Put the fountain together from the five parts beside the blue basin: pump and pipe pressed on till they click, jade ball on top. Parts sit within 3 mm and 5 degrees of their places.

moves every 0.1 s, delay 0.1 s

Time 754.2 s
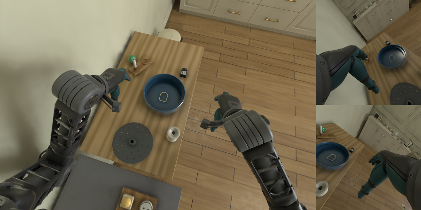C569 R551634292499600500529500596096t515488623i521606624m504606625r487607622e595633208 L467626310500600501471501404096t515512623i521394624m504394625r487393622e413644247

hold
B503500501
B512500505
B525500509
B539500514
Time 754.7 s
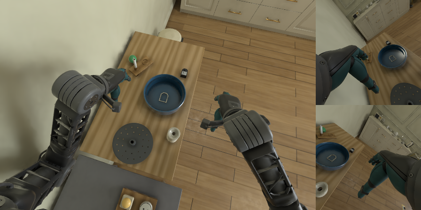C570 R551634292499600500529500596096t515488623i521606624m504606625r487607622e595633208 L467626310500600500471500404096t515512623i521394624m504394625r487393622e413643248

B549499518
B557498521
B563498523
B567497525
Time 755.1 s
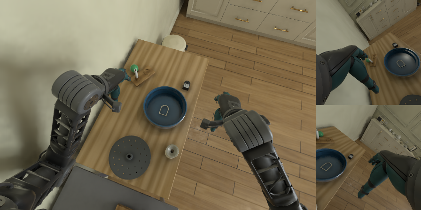C570 R551634292500600500530500596096t515488623i521606624m504606625r487607622e595633208 L467626310500600501471501404096t515512623i521394624m504394625r487393622e413643247

B567495525
B564494524
B559494522
B552493520
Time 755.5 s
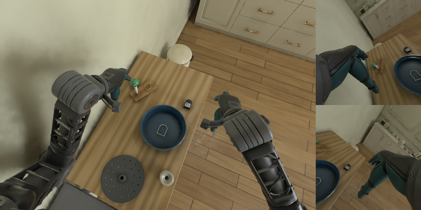C569 R551634292499600500530500596096t515488623i521606624m504606625r487607622e595633208 L467626311500600501471501404096t515512623i521394624m504394625r487393622e413644247

B543493516
B531495512
B519497507
hold
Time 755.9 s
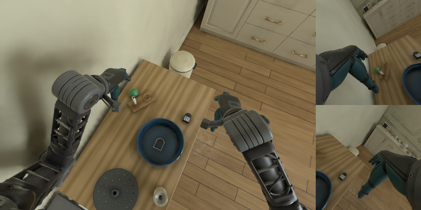C569 R551634292499600500529500596096t515488623i521606624m504606625r487607622e595633208 L467626311500600501471501404096t515512623i521394624m504394625r487393622e413644247

hold
hold
hold
hold
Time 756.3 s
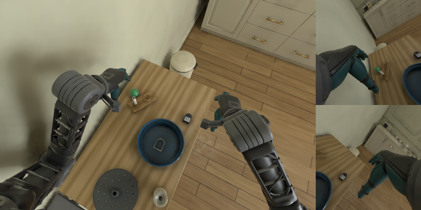C569 R551634292499600500529500596096t515488623i521606624m504606625r487607622e595633208 L467626310500600501471501404096t515512623i521394624m504394625r487393622e413644247

hold
hold
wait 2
Ri501500500r500487501
Ri502500500m501500500r500460494
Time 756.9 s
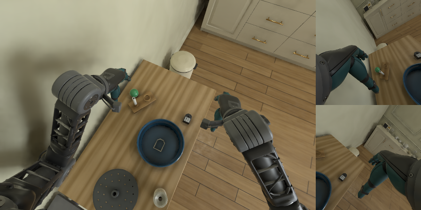C569 R551634292499600500530500596096t515488623i521606624m504606625r487606622e595633208 L467626310500600501471501404096t515512623i521394624m504394625r487393622e413644247

Ri502500500m502500500r502440468
Rm502500500r503451451
Rr503478454
Rr501496476
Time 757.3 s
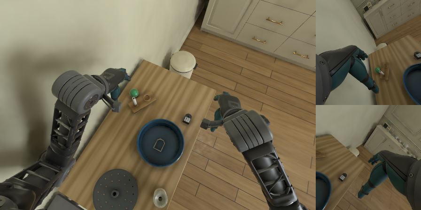C569 R551634292499600500530500596096t515488623i523606624m506606625r490541581e595633208 L467626310500600501471501404096t515512623i521394624m504394625r487393622e413644247

hold
Rt500502501i500497501m500498500r500500498
R499507502500496500500t500512501i500485501m500488500 L508497503
R497516505500489500500t500511501m500488500 L518493507501500500500
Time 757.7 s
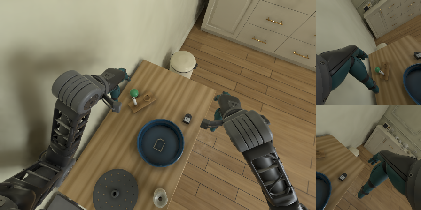C569 R551634292499600500529500596096t515489624i523603625m506605625r490540566e595633208 L468626311500600501471501404096t515512623i521394624m504394625r487393622e414643248

R495525509500484500500t500513500i501489500m500488500 L532488512502500499500
R494529510500481500500t500512500i501490500m500488500 L543484516502499499500
R494531511500479500500t500512500i500496500m500488500 L552480520503499499500e536485542
R494531511500479500500t500507500i500496500m500495500 L557478522503499499500e530476548
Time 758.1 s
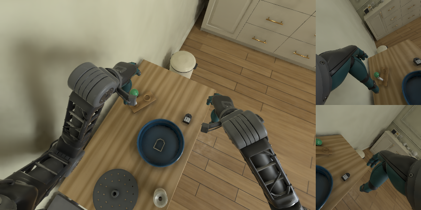C569 R549644295500600500506500600065t515507624i524585626m506587625r490540566e598632203 L482620316501600503472503404096t515512623i521394624m504394625r487393622e426640262

R494531511500479501500t500501500i500500499 L558478522503499499500e526469549
R493532511501479501500t500509499i500494499m500496499r500501499 L558478522503499499500e522462549
R494532511501479501500t500501500i500499500m500499500r500501500 L559478522503500499500e520455549
R494531511500479500500t500511499i499495500m500494499r500500499 L559478523503500499500e519449546
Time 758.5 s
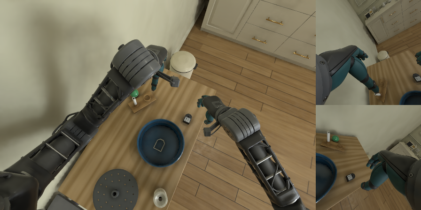C569 R546658300500600500476500597052t515515624i524581625m506582625r490540566e600631202 L507611325501600507473507404096t515512623i521394624m504394625r487393622e436624283

R494531511500479500500t500497500i500500501m500500501r500500501 L559478523503499498500e521445540
R494531511501479500500 L559478523503499498500e524441534
R494532510501479501500m500502500 L559478522503500498500e527439527
R494531511500479501500 L559478523503500498500e535444516
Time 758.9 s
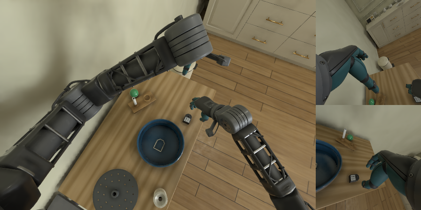C569 R544671305500600500447500585052t515514624i524581626m506581626r490541566e600630206 L531602335502599511474511404096t515512623i521394624m504394625r487393622e447599297

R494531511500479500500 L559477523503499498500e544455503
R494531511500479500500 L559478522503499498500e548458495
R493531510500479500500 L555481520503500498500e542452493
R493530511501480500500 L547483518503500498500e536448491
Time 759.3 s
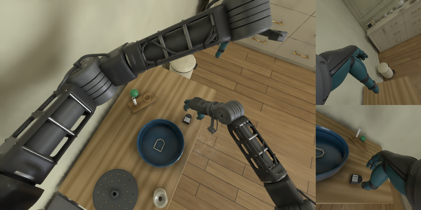C569 R541684309500600499424500565054t515513624i524581626m506581625r490541567e596629215 L555592344502599515476515404096t515512623i521394624m504394625r487393622e466579297

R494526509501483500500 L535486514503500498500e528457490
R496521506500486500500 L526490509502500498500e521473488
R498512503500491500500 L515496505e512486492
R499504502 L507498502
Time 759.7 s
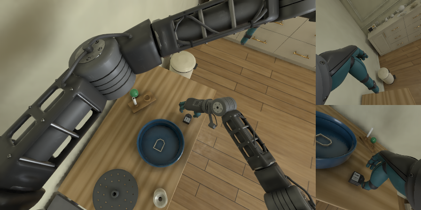C569 R539693312500600500411500546054t515513624i524581626m506581625r490541567e591629222 L569586349504598518476519405096t515512623i521394624m504394625r487393622e476565292

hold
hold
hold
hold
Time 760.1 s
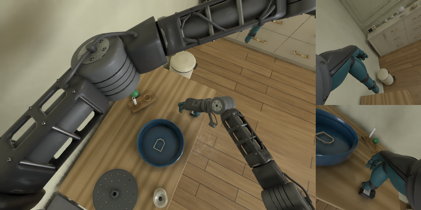C569 R539694313500600500410500544054t515513624i524581626m506581625r490541567e591629222 L570586350504598519476519405096t515512623i521394624m504394625r487393622e476565292

hold
R507494504500501500500
R514488508
R524486513500502500500 L500500500
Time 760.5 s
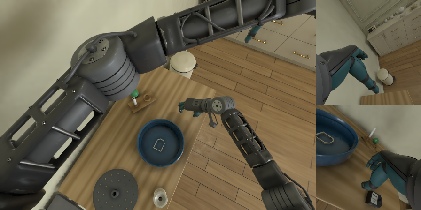C569 R540693314500600500411500545054t515513624i524581626m506581625r490541567e592628222 L570587350504598518476519405096t515512623i521394624m504394625r487393622e476565292

R528489515
R525492514500502500500
R518495510
R509498505
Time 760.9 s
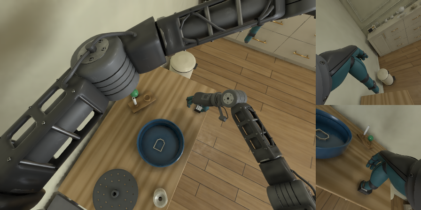C569 R550689319500600500412500547054t515513624i524581626m506581625r490541567e594626225 L570587350504598519476519405096t515512623i521394624m504394625r487393622e476565292

hold
R500500500
hold
R501501501
R505510505
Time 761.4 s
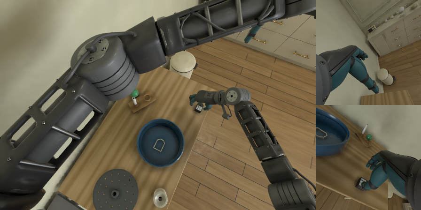C569 R552688320500600500412500547054t515513624i524581626m506581625r490541567e594625225 L570587350504598518476519405096t515512623i521394624m504394625r487393622e476565292

R510519509t500501500
R512525511t500507500i500497499m500497500r500500499
R511527510500499500500t500505500i500495499m500496500
R507526506t500512500i500488499m500488500
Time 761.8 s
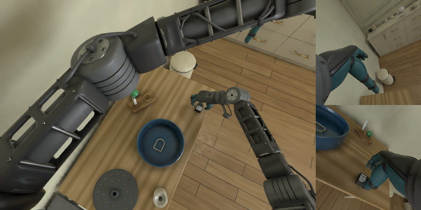C569 R556696324500600500412500547049t515516624i524579625m506580625r490541566e589626230 L570587350504598519476519405096t515512623i521394624m504394625r487393622e476565292

R503521502t500510500i500488500m500489500
R500512500t500510500i500489500m500488500
Rt500503499i499499500m500499499
R501503499t502518495i499495498m500495497r500500498
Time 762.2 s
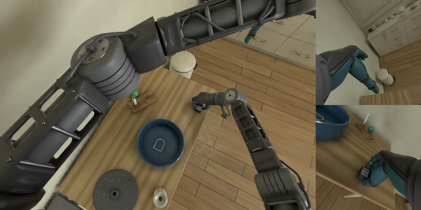C569 R557703325500600500411500546032t515522625i524569626m506569626r490541566e586626232 L570587350504598519476519405096t515512623i521394624m504394625r487393622e476565292

Rt503530489i498489496m500490495r500500497
Rt503531489i498486496m499487495r500500497
Rt503531489i498483496m499485495r500500497
Rr500500497
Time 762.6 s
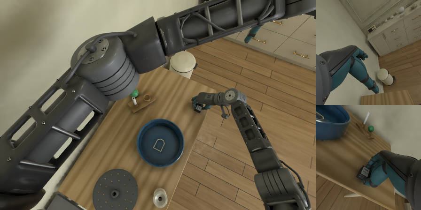C569 R557703325500600500411500546030t516525624i523570625m506570624r490541562e586626232 L570587350504598518476519405096t515512623i521394624m504394625r487393622e476565292

Rr500500497
R500500499r500500497
R499493498
R495484496t502531489r500501498
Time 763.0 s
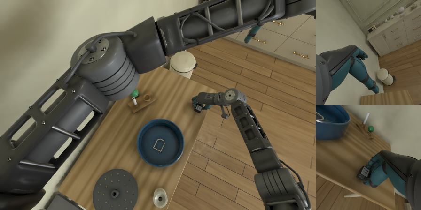C569 R557703325500600500411500546030t516525624i523570625m506570624r490541559e586626232 L570587350504598518476519405096t515512623i521394624m504394625r487393622e476565292

R485475489
R474471479
R463469470r500501499
R456470464
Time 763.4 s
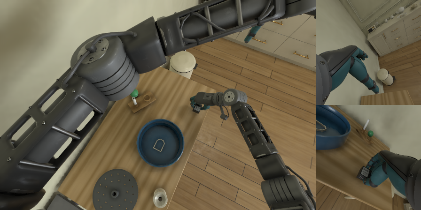C569 R549693319500600500412500547030t515525624i523570625m506570625r490542557e593628223 L570586350504598518476519405096t515512623i521394624m504394625r487393622e476565292

R451474461e511503479
R450479460
R448487459499499501500
R448496458
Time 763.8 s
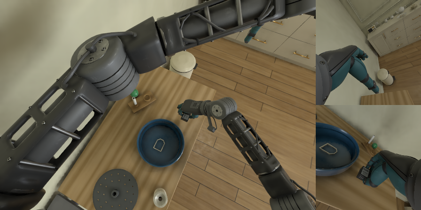C569 R530683302500600500412500547030t515525624i523570625m506570625r490542556e596630215 L570587350504598518476519405096t515512623i521394624m504394625r487393622e476565292

R448507458
R451516460
R458524466
R467526473500499500500
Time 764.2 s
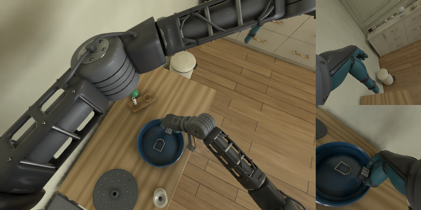C569 R509686285500600500411500546030t515525624i523570625m506570625r490542556e589636208 L570587350504598518476519405096t515512623i521394624m504394625r487393622e476565292

R478522482
R485515488
R493508494
hold
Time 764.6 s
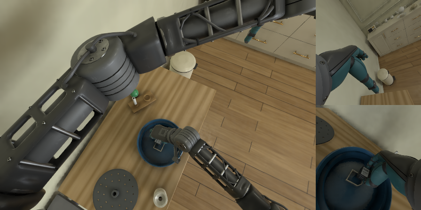C569 R500695278500600500411500546030t515525624i523570625m506570625r490542556e585639205 L570587350504598518476519405096t515512623i521394624m504394625r487393622e476565292

hold
hold
R502499495
R504498490499501500500
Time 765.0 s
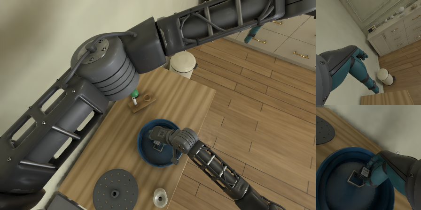C569 R500695278500600500411500546030t515525624i523570625m506570625r490542556e586639205 L570587350504598519476519405096t515512623i521394624m504394625r487393622e476565292

R505498488
R504498491
R502499495499500500500
hold
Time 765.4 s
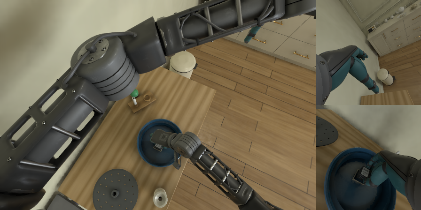C569 R501694274500600499411501546030t515525624i523570625m506570625r490542556e588639202 L570587350504598518476519405096t515512623i521394624m504394625r487393622e476565292

hold
hold
R500502500
R500504500500500501500
R500506500
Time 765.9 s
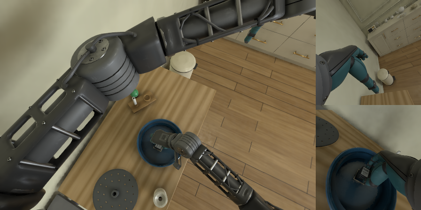C569 R501695274500600498411501546030t515525624i523570625m506570625r490542556e588639202 L570587350504598518476519405096t515512623i521394624m504394625r487393622e476565292

R500508500
R500508500
R500507500
R500506500
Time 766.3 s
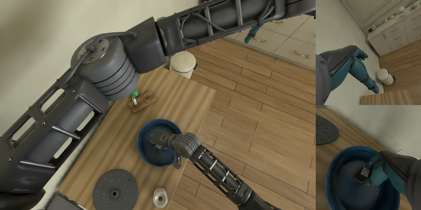C569 R501698274499600498411500546030t515525624i523570625m506570625r490542556e587639202 L570587350504598518476519405096t515512623i521394624m504394625r487393622e476565292

R500506500
R501507499
R501508498
R502511497
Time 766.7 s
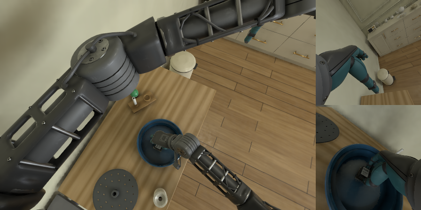C569 R501700274499600498411500546030t515525624i523569625m506570624r490542556e587639201 L570587350504598519476519405096t515512623i521394624m504394625r487393622e476565292

R503513496
R503513495
R503512496
R502508497
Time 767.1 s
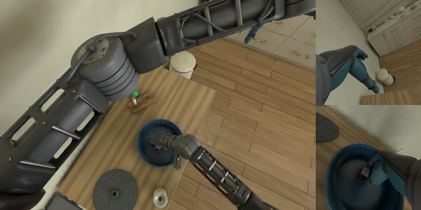C569 R501700274498600499411499546030t515525624i523569625m506570624r490542556e587639201 L570587350504598519476519405096t515512623i521394624m504394625r487393622e476566292

R501503499
R501500499
R500497500
R500497500
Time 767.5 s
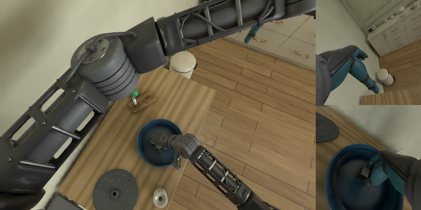C569 R501700274499600498411500546030t514525624i523570625m506570625r490542556e587639201 L570587350504598519476519405096t515512623i521394624m504394625r487393622e476565292

hold
hold
R500500500
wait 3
Rt502519495i499490498m500490497
Rt500503500i500498500m500498500
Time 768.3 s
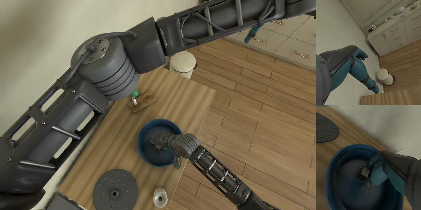C569 R501700274499600498411500546032t515524624i523570626m506570625r490542556e587639201 L570587350504598519476519405096t515512623i521394624m504394625r487393622e476565292

Rt500498500i500502500m500502500
Rt500497500i500504500m500504500
Rt500493500i500507500m500508500r500499501
Rt500493500i500506500m500507500r500499505
Rt500496500i500503500m500502500r500499505
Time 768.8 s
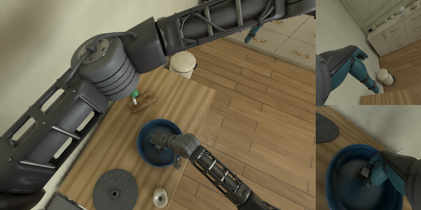C569 R501700274499600498411500546045t514517624i523577626m506578625r490542558e587639202 L570587350504598518476519405096t515512623i521394624m504394625r487393622e476565292

Rr500499506
R500495500t501500500r500499505
R500483500
R497472506500501500500t500505500i500494499m500496500r500500502
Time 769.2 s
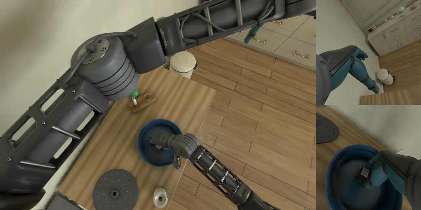C569 R501697274499600498411500546046t515516624i523578626m506577625r490540565e587639202 L570587350504598518476519405096t515512623i521394624m504394625r487393622e476565292

R489467519500504500500t500505500
R479469535500507500500t500505500i500495500m500495500
R471475548500509500500t500504500i500497500m500496500
R468481554500510499500t500506499
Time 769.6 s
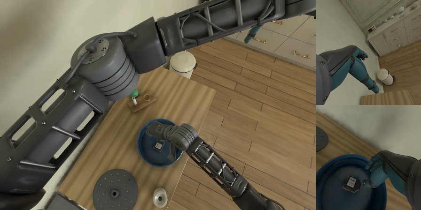C569 R494685286499600498416500554035t515522624i523571625m506571625r490540566e579640212 L570587350504598518476519405096t515512623i521394624m504394625r487393622e476565292

R467482556501510499500t500501500i500499500
R467483556501511500500t500505499i500497499m500497499
R467485556501511500500t500499500i500500501m501500500
R468488554502510500500i500501501e459482540
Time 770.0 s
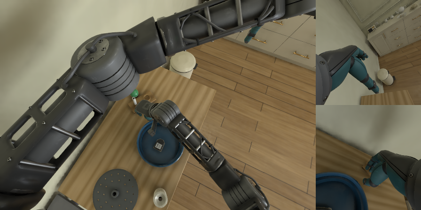C569 R480678310499600498425501566028t515526624i523569625m506569624r490540566e561637230 L570587350504598518476519405096t515512623i521394624m504394625r487393622e476565292

R471492549502509500500t500497501e471474542
R477496540501508500500e482470539
R485499529501506500500e488473530
R491500518501504500500e492482518
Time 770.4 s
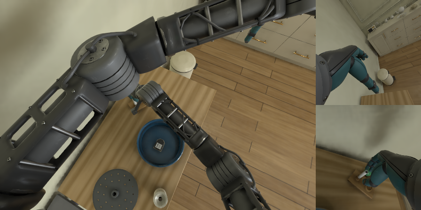C569 R470675327500600499433500574032t515523624i523570626m507570625r490540566e551625245 L570586350504598519476519405096t515512623i521394624m504394625r487393622e476565292

R496501508e496492508
hold
hold
hold
R498507499t500506500i500495500m499496501e502498502
